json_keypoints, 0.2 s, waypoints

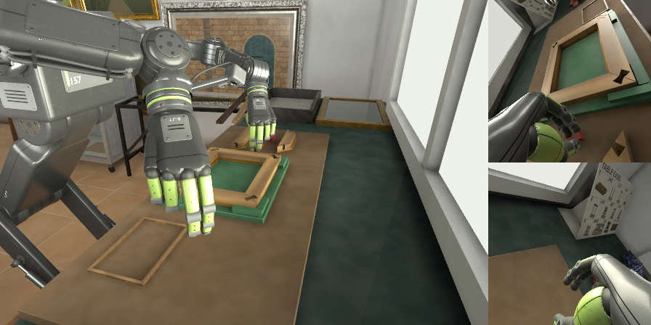R 554 -332 129, 0 0 -100, 58 -82 0, 43, tips 15 17 124, 24 76 125, 6 76 125, -10 41 66, -21 39 60. L 501 152 43, 0 0 -100, -41 91 0, 5, tips 15 -36 124, 24 -56 125, 6 -56 125, -10 -40 63, -21 -40 57. Base. Camera 728 -652 368, -28 87 -41, 95 31 0
{"right": {"points": [553.3, -332.3, 249.3, 535.5, -306.6, 129.2, 572.1, -358.4, 129.4], "thumb": [15.2, 17.4, 124.3], "index": [23.6, 76.0, 125.3], "middle": [6.2, 75.7, 125.2], "ring": [-9.9, 40.7, 65.7], "little": [-21.5, 38.9, 59.5]}, "left": {"points": [501.3, 152.0, 162.8, 495.9, 163.3, 42.8, 506.2, 140.1, 42.8], "thumb": [15.0, -35.9, 124.2], "index": [24.1, -56.2, 125.4], "middle": [6.3, -56.3, 125.2], "ring": [-9.8, -40.1, 63.0], "little": [-21.5, -39.6, 56.7]}, "base": [0.0, 0.0, 0.000]}

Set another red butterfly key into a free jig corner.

{"right": {"points": [553.1, -332.4, 249.4, 535.3, -306.7, 129.3, 571.9, -358.5, 129.5], "thumb": [14.5, 17.1, 124.3], "index": [24.1, 76.8, 125.3], "ring": [-9.9, 40.8, 65.9], "little": [-20.7, 39.0, 59.8]}, "left": {"points": [504.2, 139.2, 190.6, 499.6, 147.9, 70.6, 508.2, 129.8, 70.6], "thumb": [16.7, -47.2, 120.4], "index": [23.1, -51.2, 123.5], "middle": [5.9, -51.1, 122.6], "ring": [-9.8, -40.1, 60.0], "little": [-20.4, -40.5, 55.1]}, "base": [0.1, -0.1, 0.000]}
